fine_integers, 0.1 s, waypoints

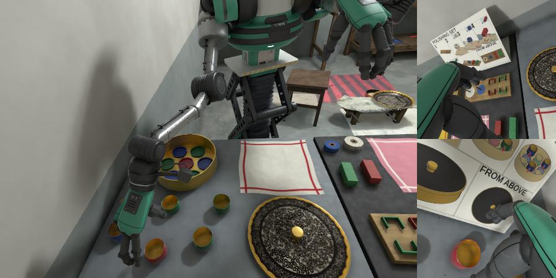R 560 -591 103, -1 -1 -100, 76 -66 0, 96, tips 15 -12 123, 23 106 124, 6 106 125, -10 40 66, -21 39 60. L 488 -69 387, 0 0 -100, -100 0 0, 96, tips 15 12 123, 21 -106 124, 4 -106 125, -13 -107 122, -28 -104 102. Base. Camera 838 -466 586, -75 15 -64, 29 95 -12
55958,-59105,10333,28534,13018,-238,9600,1511,-1228,12299,2326,10557,12428,594,10632,12533,-961,4040,6627,-2131,3926,5957,48803,-6889,38689,22193,-22202,47,9600,1508,1200,12309,2107,-10571,12421,398,-10625,12528,-1253,-10685,12156,-2814,-10442,10219,0,0,0

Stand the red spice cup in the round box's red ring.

56160,-59464,9864,28542,13086,-200,9600,1492,-1200,12307,2312,10564,12424,594,10633,12533,-964,4054,6627,-2114,3931,5954,49121,-7423,38509,22215,-22201,-5,9600,1508,1200,12309,2107,-10571,12421,398,-10626,12528,-1253,-10685,12156,-2814,-10442,10219,65,-90,-6
